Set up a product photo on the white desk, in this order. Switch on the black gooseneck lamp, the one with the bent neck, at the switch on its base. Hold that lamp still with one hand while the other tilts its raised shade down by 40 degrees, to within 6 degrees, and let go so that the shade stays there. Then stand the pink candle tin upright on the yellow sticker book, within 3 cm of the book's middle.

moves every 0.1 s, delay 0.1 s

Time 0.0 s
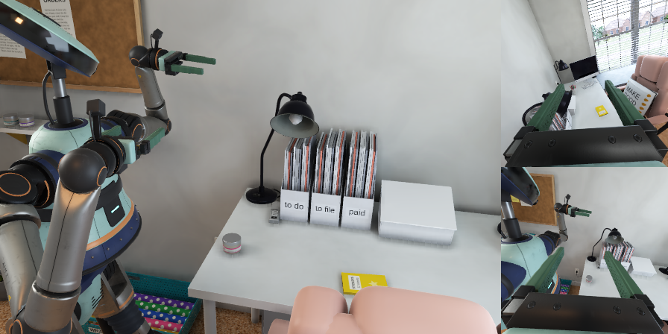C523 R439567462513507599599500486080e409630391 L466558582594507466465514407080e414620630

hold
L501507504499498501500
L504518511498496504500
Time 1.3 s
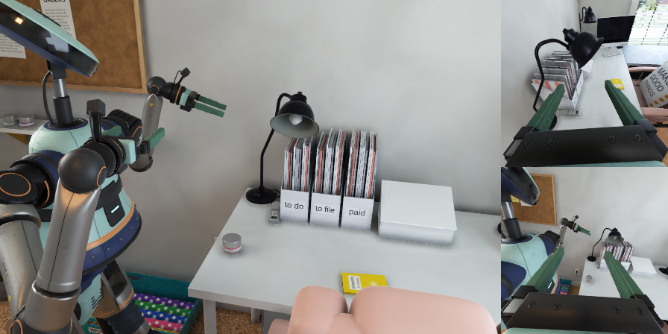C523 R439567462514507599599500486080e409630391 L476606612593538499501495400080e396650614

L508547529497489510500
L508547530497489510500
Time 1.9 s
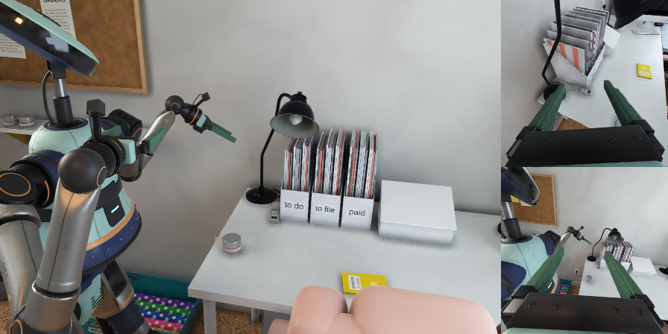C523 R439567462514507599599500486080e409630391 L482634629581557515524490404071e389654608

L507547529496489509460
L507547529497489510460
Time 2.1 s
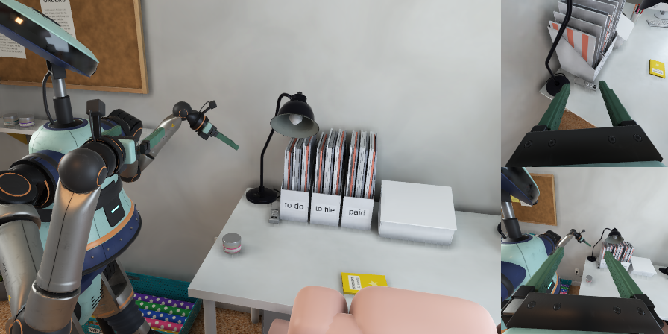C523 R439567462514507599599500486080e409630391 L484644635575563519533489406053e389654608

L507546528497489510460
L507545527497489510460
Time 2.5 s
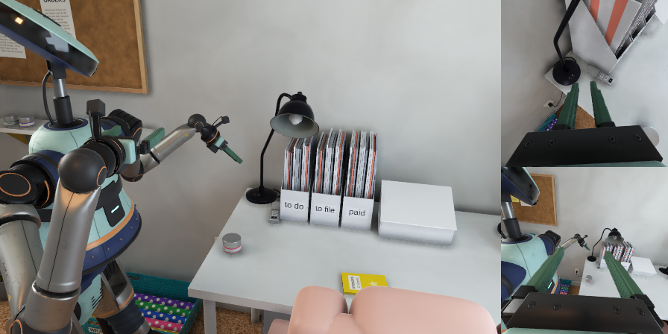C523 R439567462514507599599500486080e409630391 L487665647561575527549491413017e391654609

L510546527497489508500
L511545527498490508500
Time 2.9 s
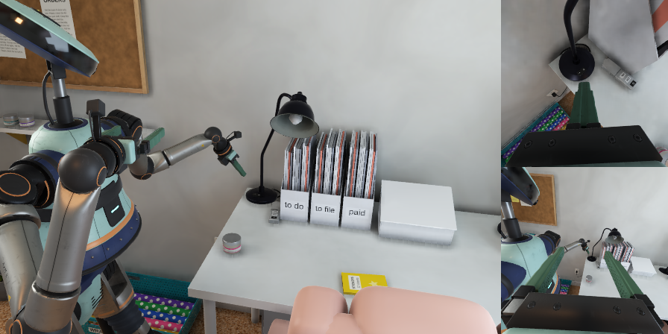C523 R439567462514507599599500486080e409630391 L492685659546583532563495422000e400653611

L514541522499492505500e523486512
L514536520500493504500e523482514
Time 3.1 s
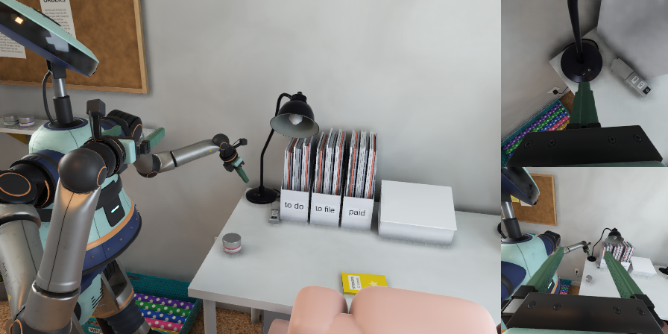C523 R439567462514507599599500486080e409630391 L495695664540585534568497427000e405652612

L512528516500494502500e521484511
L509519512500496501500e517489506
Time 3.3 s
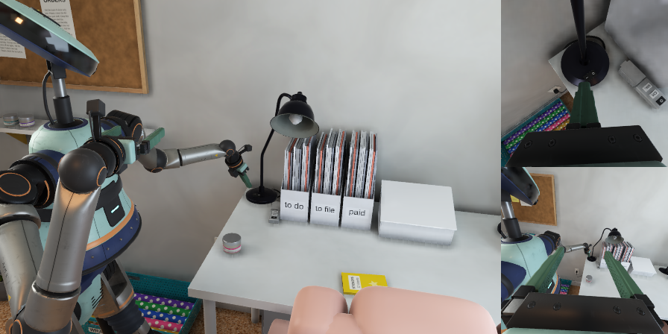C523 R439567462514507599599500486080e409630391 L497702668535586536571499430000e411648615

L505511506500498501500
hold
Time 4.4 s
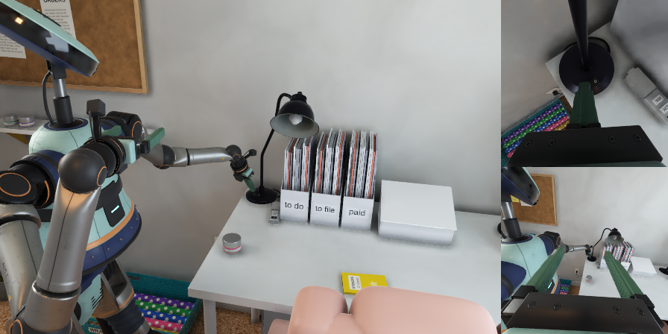C523 R439567462514507599599500486080e409630391 L501707671534587536573500432000e418645616

L504503502e505496501
L502504501e502496502
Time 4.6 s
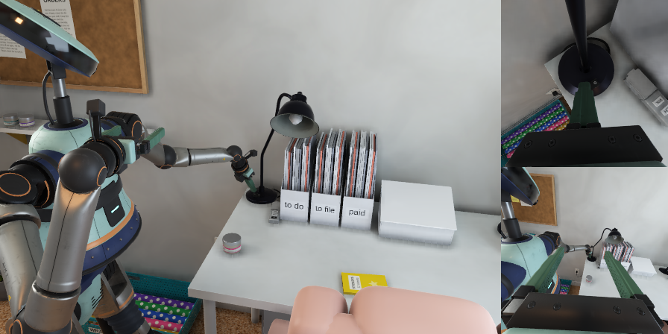C523 R439567462514507599599500486080e409630391 L502708671534587536573500432000e420645616

L500505500e501498501
L500506499
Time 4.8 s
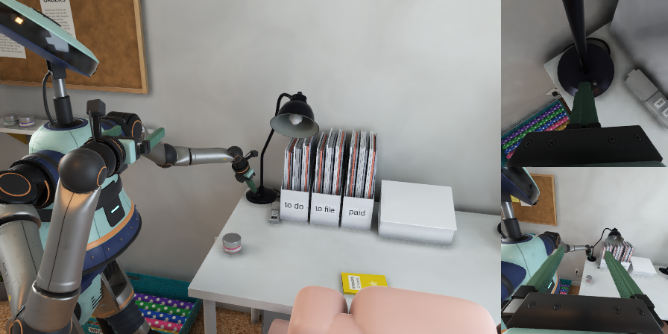C523 R439567462514507599599500486080e409630391 L503709672534587537573500432000e420644616

L500506500
L500507500
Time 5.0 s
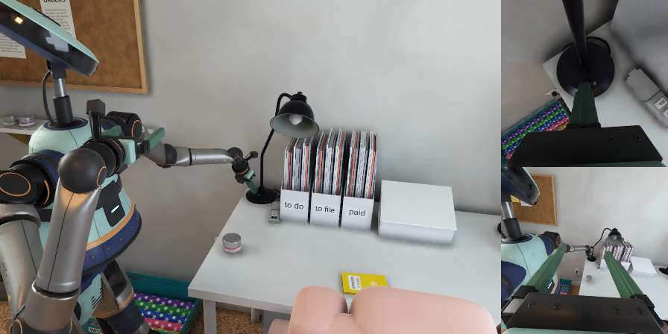C523 R439567462514507599599500486080e409630391 L503710671535586537573499432000e421644616

L499509500
L500510500500500500500
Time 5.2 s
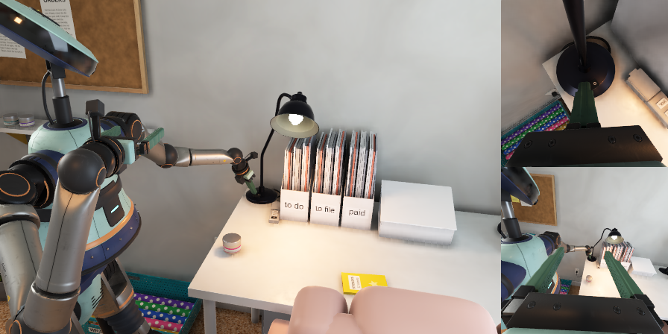C523 R439567462514507599599500486080e409630391 L503711671534586537573500432000e421644616

L500511500
L500502501
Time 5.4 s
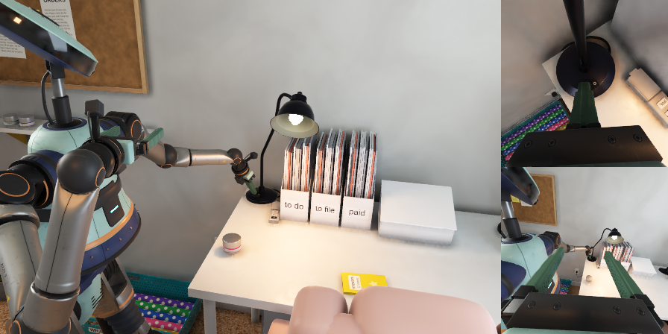C523 R439567461514507599599500486080e409630391 L503711671535586537573500432000e421644616

L500502500
hold
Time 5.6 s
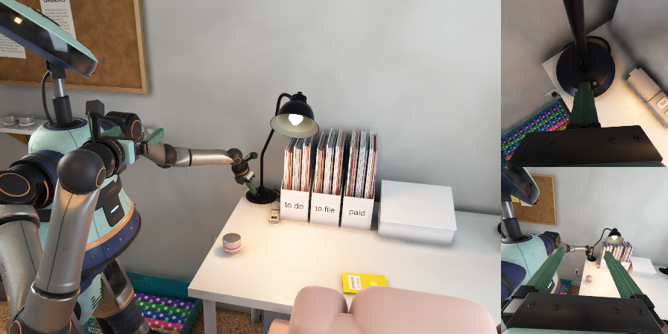C523 R439568462514507599599500486080e409630391 L503711672535586537573500432000e421644616

hold
hold
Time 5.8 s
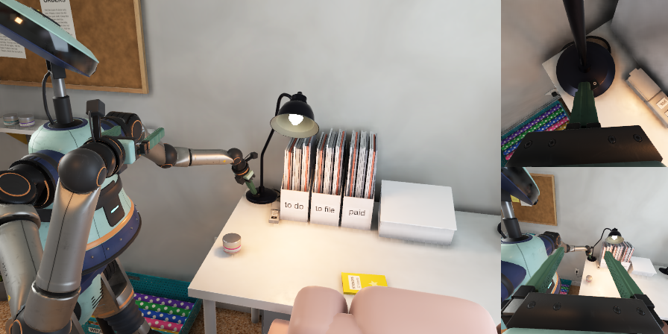C523 R439567462514507599599500486080e409630391 L503711672535586537573500432000e421644616

hold
L499489496499498500500
R501501502 L498475491498497499500
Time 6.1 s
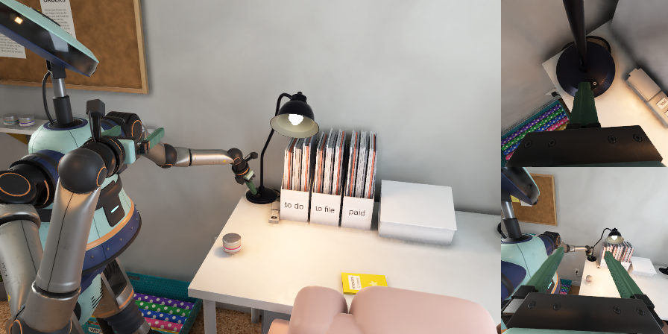C523 R439567462514507599599500486080e409630391 L503711672535586537573500432000e421644616

R504502511 L499460486496494497500
R508505522500501500500 L500453481494491495540
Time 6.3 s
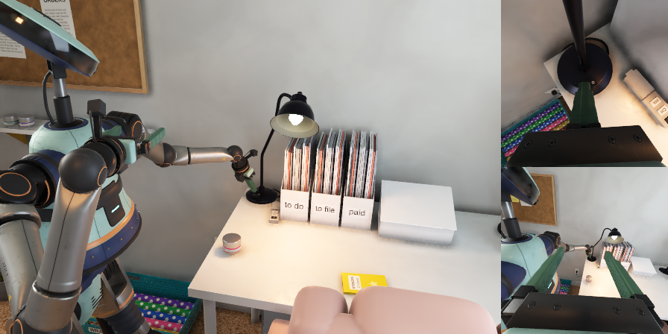C523 R439568462514507599599500486080e409630391 L502705670534587537575498434000e418643617

R513508535499502500500 L501450479493489495540e491496504
R516510543499503500500 L501449478492488495540e497497502
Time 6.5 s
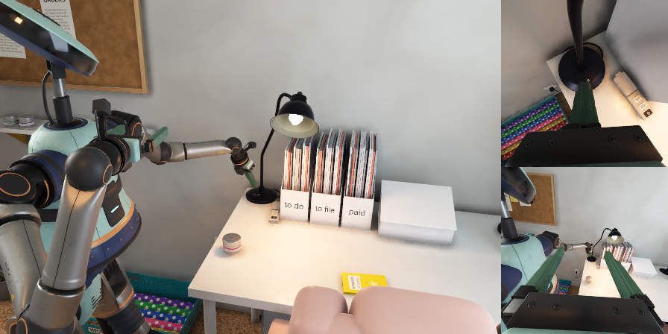C523 R441568467514507599599500486080e411631393 L502695666535587535579493439002e414642619

R517510547500503500500 L501448479492487495535
R518511548500503500500 L502448480492487495500
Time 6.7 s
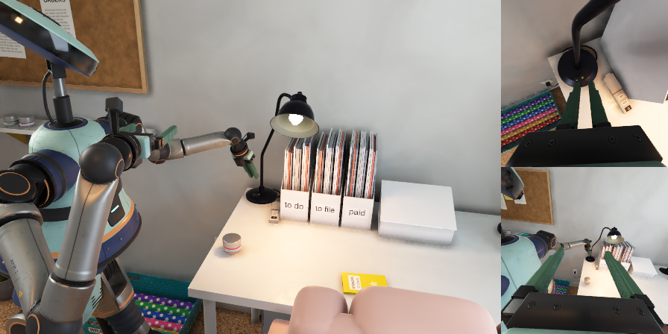C523 R445571476516508598599500484080e414631395 L502685661535587533584487447020e413641620

R518511548499503500500 L503448481491488495500
R518511547499503500500 L502448482491488495500
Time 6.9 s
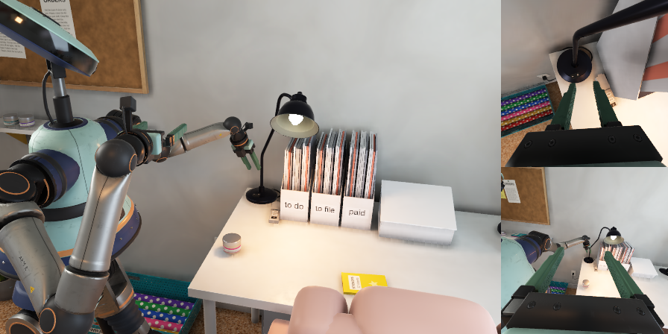C523 R449573486518508598598500482080e418630398 L502673657535588532588481456038e414640620

R518511547500503500500 L502446484492487495500e513481508
R518511548500503500460 L502446485492487495500e512473512
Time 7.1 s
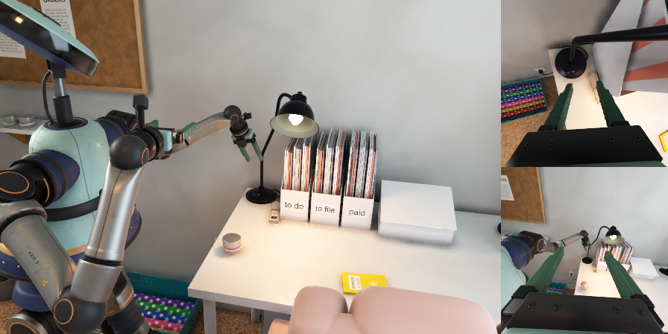C523 R453575496519509598598500481080e422629402 L502662653536589529590475465046e417637621

R518511548499504500460 L502446487492488496500e511466514
R518511548499504500460 L503446488491488496500e511462513
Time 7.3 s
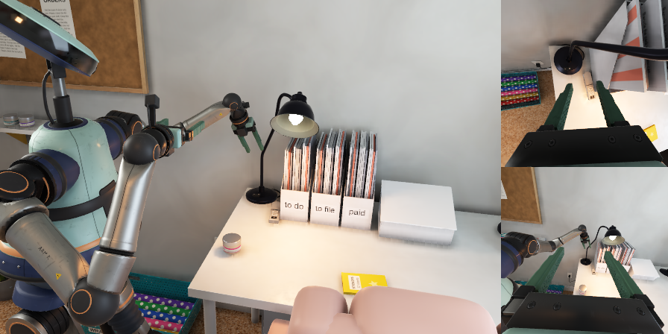C523 R457577506521508597598500479076e427629408 L503650650536589528592470476046e419632624

R518511547500503500460 L503446489491487496500e512461510
R519511546500503500460 L503447490492487496500e511459508
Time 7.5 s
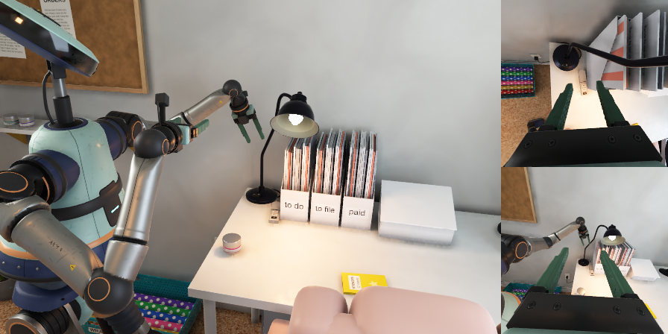C523 R460580517523509597597500476058e432628414 L503638647537590525593466486046e422623627

R519511547499503500460 L503446491492487496500
R518511548499503500460 L504446491491487496500
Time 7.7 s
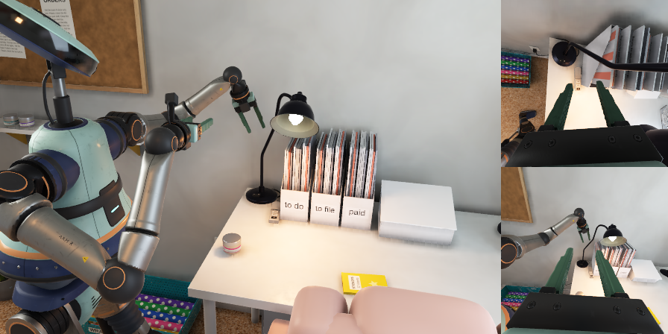C523 R465582526525509596597500475040e435628421 L504627645537590523593463498046e424615628

R518511548499503500500 L508446490491487495500
R518511547500503500500 L512448491492487495500
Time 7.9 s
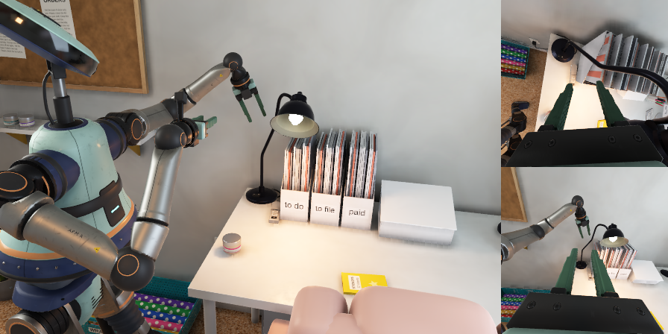C523 R469585539527510596596500473017e440626433 L505612643537591520591460512046e425596630

R518510547500503500500 L520451491491487496500
R518510546499503500500 L529456490491488496500
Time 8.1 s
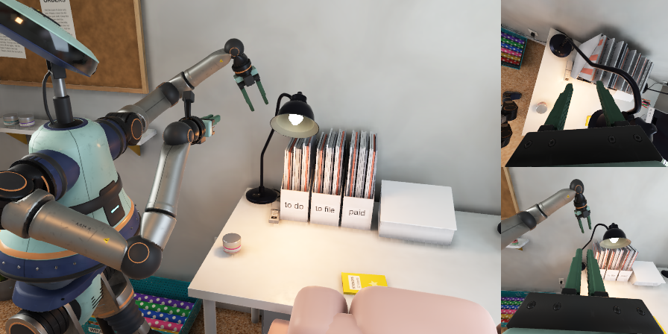C523 R472586547528510595596500471004e441626437 L507604641538591519589459521046e424587629

R517509542499503500500 L537466489493490496500
R515508536e502491529 L539478491495492497500
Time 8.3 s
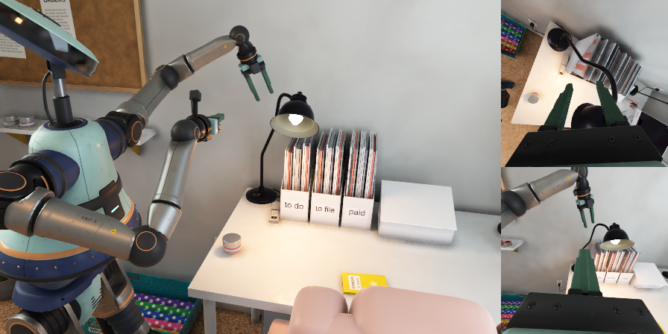C523 R476588557530510595595500470000e442625445 L512594639538591517585459532046e427573624

R511505527500502500500e503486517 L532488495496494498500
R508503519e504484508 L523493497497497498500
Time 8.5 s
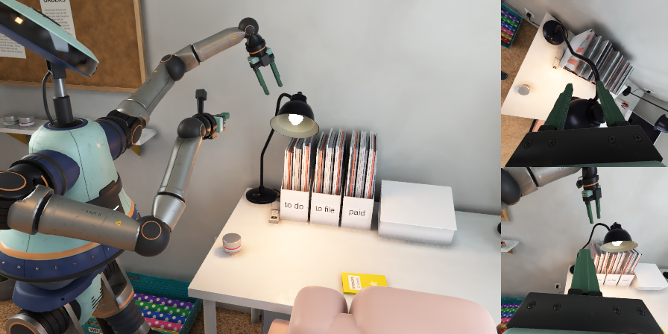C523 R479590565531511594595500468000e442623452 L520589637538591515582459539046e434565616

R504501509e503489503 L511497499499499498500
hold
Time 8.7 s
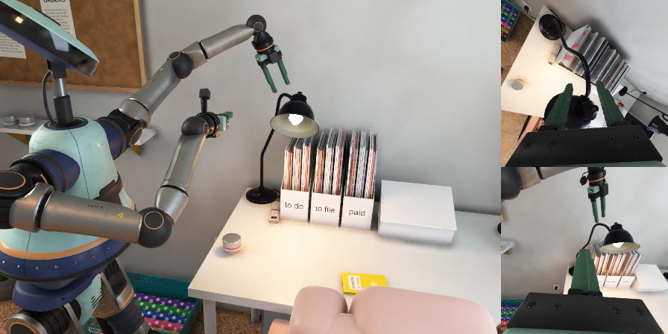C523 R481591569532511594595500468000e443619454 L526587636539591514581459543046e440563611

hold
hold
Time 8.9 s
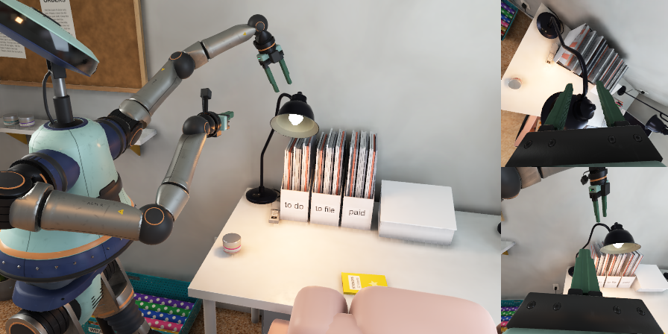C523 R481591570532511594595500467000e443618454 L527587636540591514580458543046e441562611

hold
L500500500
L502505501
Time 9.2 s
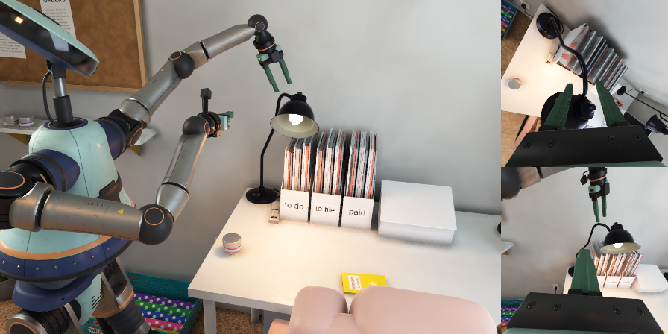C523 R482591570533511594595500467000e443618454 L527587636540591514580458543046e440563611

L506514502
L510522504
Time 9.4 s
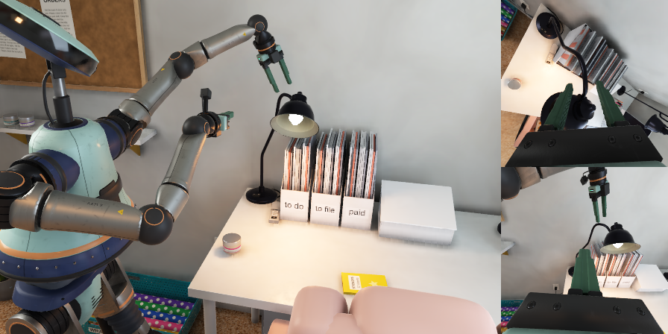C523 R481591570533511594595500467000e443618454 L527588636540591515580458543046e441563611

L512525505
L510523505
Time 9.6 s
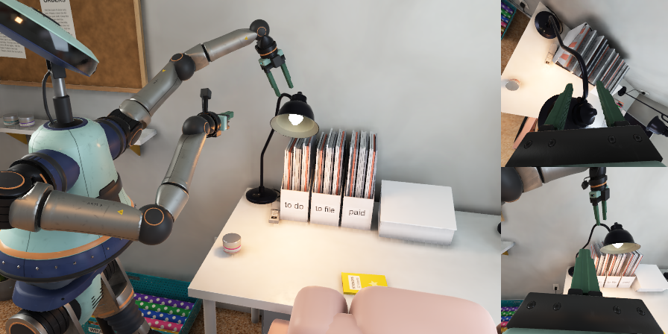C523 R482591570533511594595500467000e443618454 L530594637540591514580458543046e442565611

L508518504
L505511502
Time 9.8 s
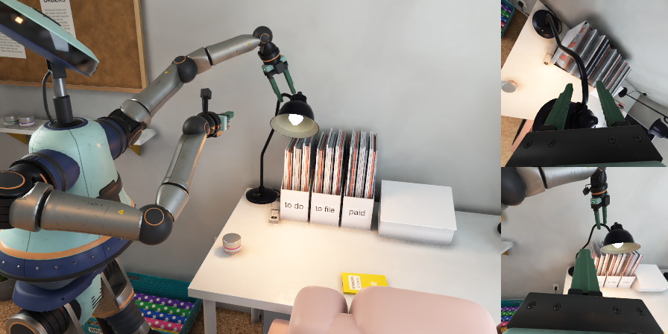C523 R482591570533511594595500467000e443618454 L531598638540591515580458543046e443566612

L503505501
hold
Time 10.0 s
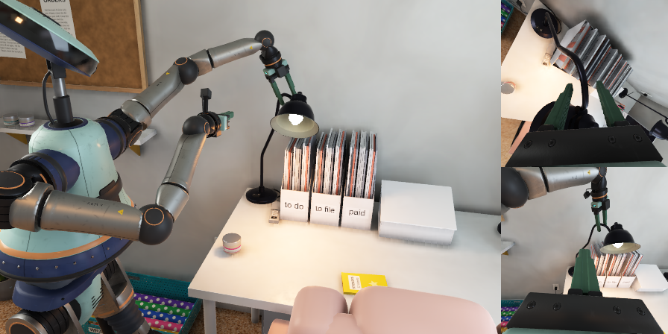C523 R482591570533511594595500467000e443618454 L533600639540591514580458543046e444567611

hold
L499500499500500500460
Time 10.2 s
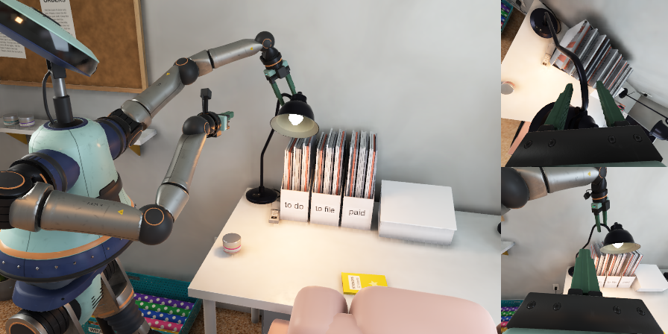C523 R482591570533511594595500467000e443618454 L533601639540591514580458543046e444568611

L499500500500500500460
L500500500500500500460
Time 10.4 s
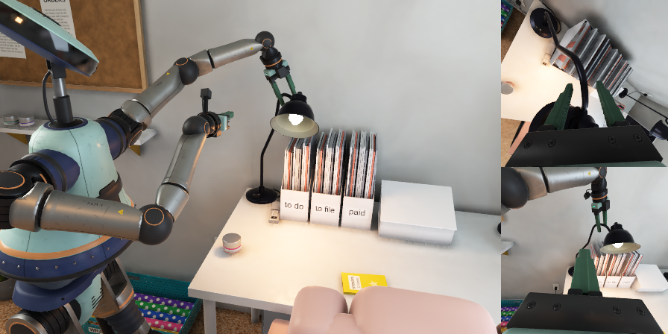C523 R482591570533511594595500467000e443618454 L533601639540591514580458543045e444568612

L500500500500500500464
hold
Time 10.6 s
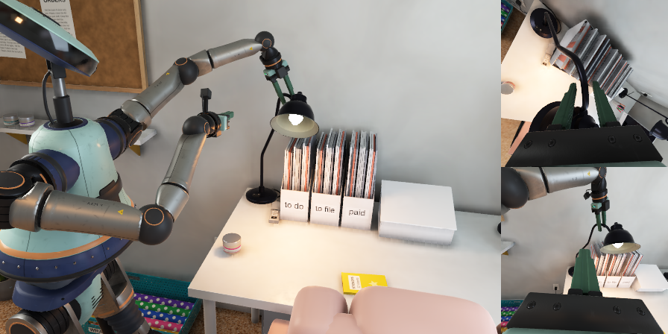C523 R481591570533511594595500467000e443618454 L533601639540591514580458543027e444568612

hold
hold
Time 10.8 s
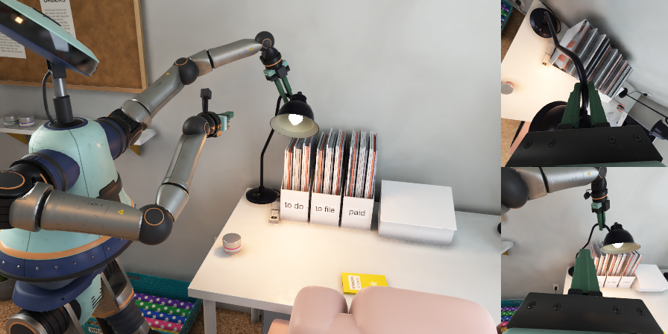C523 R482591570533511594595500467000e443618454 L533600639540591514580458543013e443568612

hold
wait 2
L492499497500504501500
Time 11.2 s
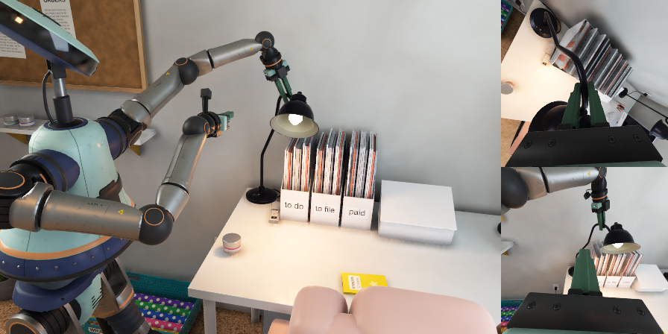C523 R482591570533511594595500467000e443618454 L533600639540591514580458543013e443568612

L484498493500508501500
L477498492500511500500
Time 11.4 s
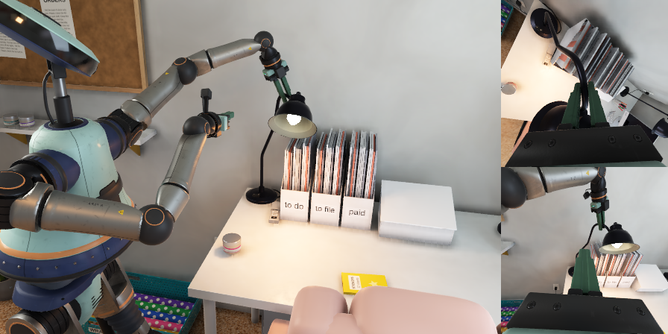C523 R482591570532511594595500467000e443618454 L531600638540591513582459540013e442568613

L474498492500513500500e474516523
L473499492500514500500
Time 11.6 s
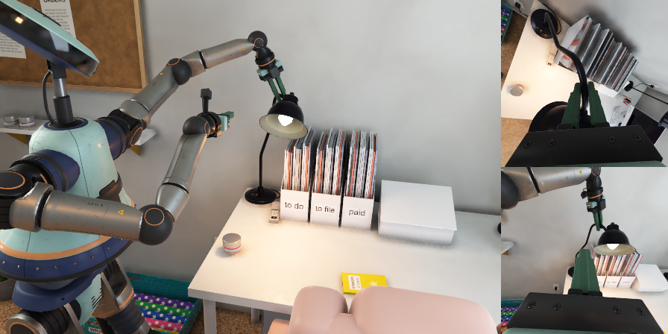C523 R482591570532511594595500467000e443618454 L526600636541591510585458532013e437569617

L474499493499514500500
L474499494499514500500
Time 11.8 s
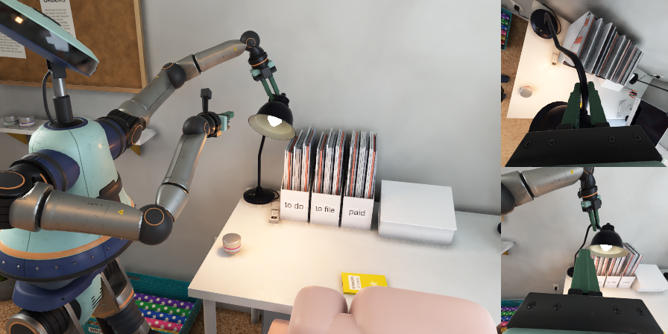C523 R482591570532511594595500467000e443618454 L520600634542591505588458524013e432574622

L473499495500514500500
L473498496500514500500
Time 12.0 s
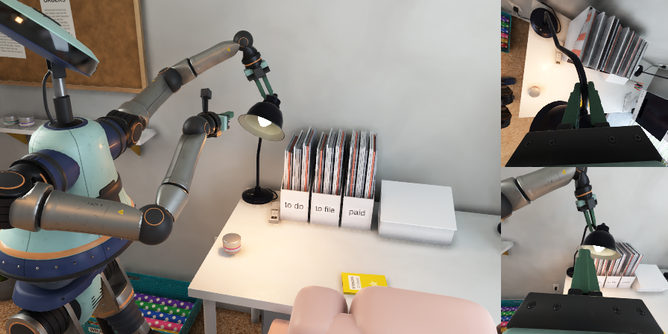C523 R482591570532511594595500467000e443618454 L515600632542591501590458515013e428578625

L475498496500513500500
L481498494500510500500
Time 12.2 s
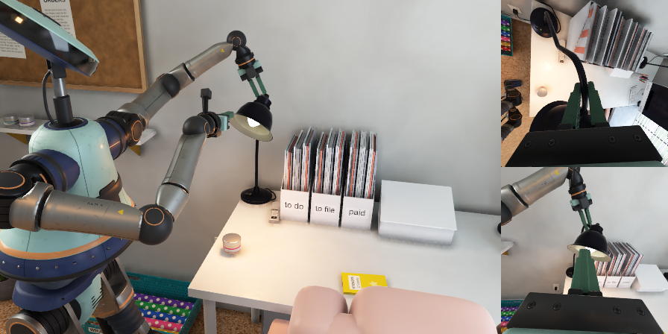C523 R482591570532511594595500467000e443618454 L509600632542591497591458507013e425584628

L487497493501507500500
L492497495501504500500
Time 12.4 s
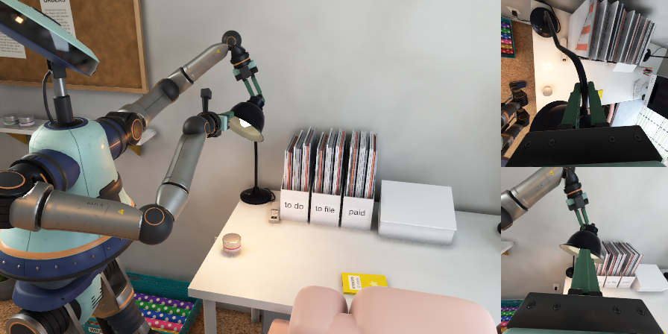C523 R482591570532511594595500467000e443618454 L505601630542591494591458500013e424589629

hold
hold
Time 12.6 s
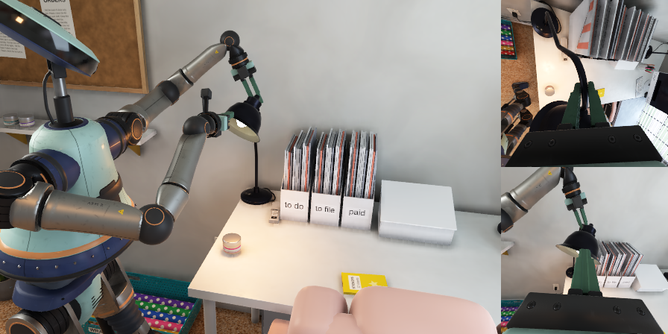C523 R482591570532511594595500467000e443618454 L505601630541591494591458498013e424590630

hold
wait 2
R502498510502500500500e501494507
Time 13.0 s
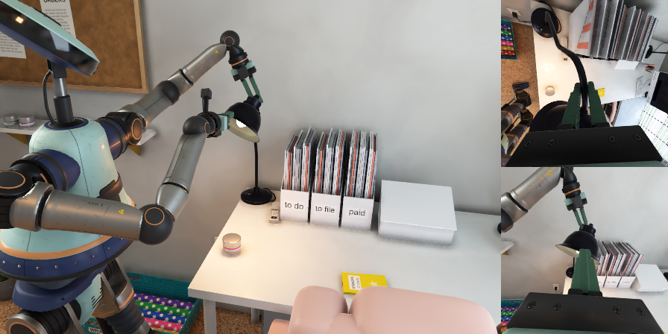C523 R482591570533511594595500467000e443618454 L505601630541591493591458498013e424590630

R506498521504500499500e501489513
R507499526504500498500e501485517
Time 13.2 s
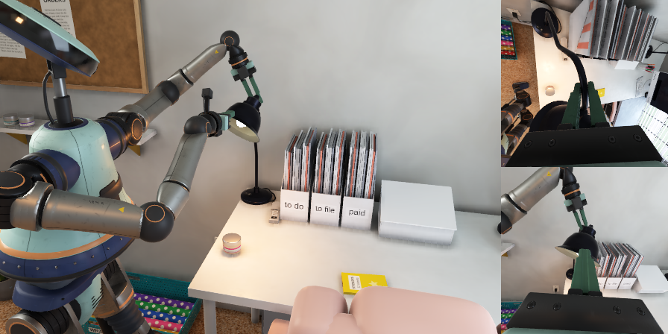C523 R483590573532509594595500467000e444617455 L505601630541591494591458498013e424590630

R507500524504500498500e500486516
R505505514503500499500e499496511
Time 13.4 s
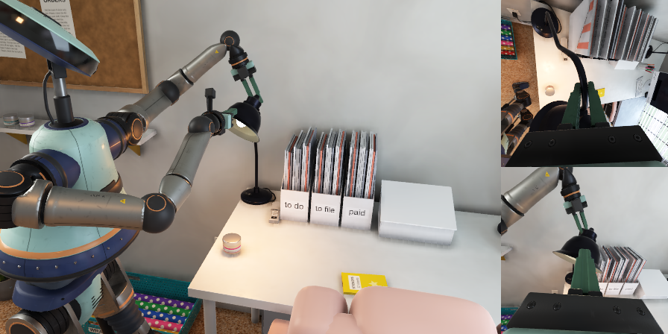C523 R485591580532505594595500467000e444613460 L505601630541591494591458498013e424590630

R502512506e498505504
R499518501e497513500
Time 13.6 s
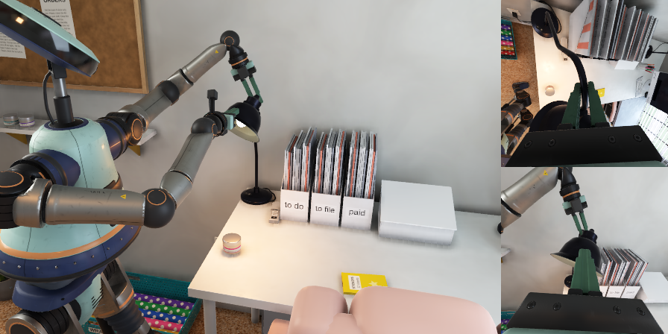C523 R486592582533504594595500467000e444613461 L505601630541591493591458498013e424590629

R498519499e497514498 L499496498
R498521498e497514497
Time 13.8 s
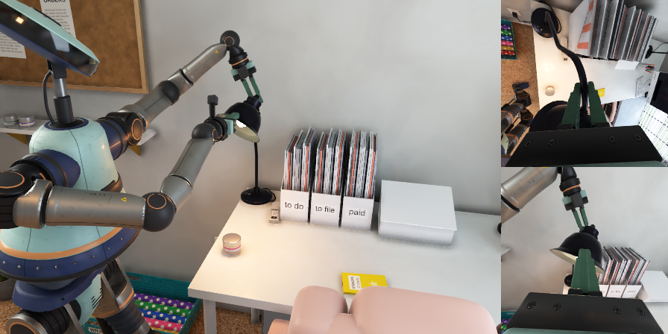C523 R485596582533504594595500467000e443615461 L505601630541591494591458498013e424590630

R499523499e497513497
R500523500e497511499
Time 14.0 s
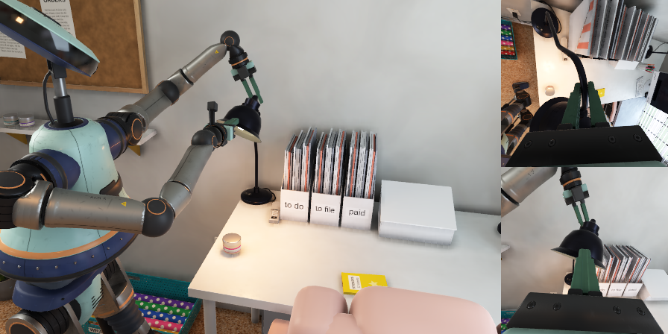C523 R485602582533503594595500467000e442619461 L505601630541591494591459498013e424590630

R502523501e497509500
R503521502e498506501
